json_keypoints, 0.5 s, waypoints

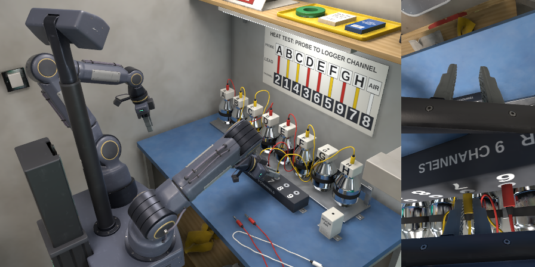R 645 -90 76, 78 -27 -56, 33 94 0, 12. L 287 272 262, 16 -8 -98, 44 90 0, 32. Base. Camera -215 -931 1030, 44 72 -54, 83 -55 -5
{"right": {"points": [551.5, -57.4, 143.3, 640.1, -105.5, 76.3, 650.8, -74.9, 76.4]}, "left": {"points": [268.2, 280.8, 380.0, 298.5, 294.7, 261.9, 275.9, 248.4, 261.9]}, "base": [0.0, 0.0, 0.000]}

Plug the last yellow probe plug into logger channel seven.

{"right": {"points": [551.0, -57.7, 127.7, 640.9, -99.1, 59.1, 647.4, -80.2, 59.2]}, "left": {"points": [266.4, 281.2, 379.9, 298.0, 294.3, 262.0, 275.6, 247.9, 262.1]}, "base": [0.0, 0.0, 0.001]}
